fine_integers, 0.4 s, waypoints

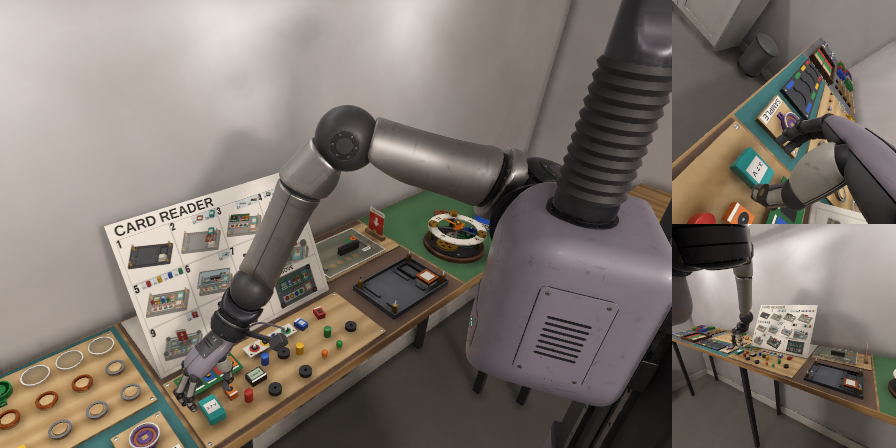R 505 43 50, 0 0 -100, 53 85 0, 49, tips 13 8 104, 20 70 105, 5 70 105, -8 34 55. Base. Camera 170 487 724, 25 -82 -52, -94 -32 6
50532,4256,4978,-8574,-30216,-59,4924,1268,819,10432,1988,6998,10545,504,7009,10506,-847,3383,5499,0,0,0

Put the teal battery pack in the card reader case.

50402,4209,4865,-8571,-30223,-91,4944,1288,832,10433,1982,7081,10539,498,7095,10509,-845,3382,5509,-7,-8,0
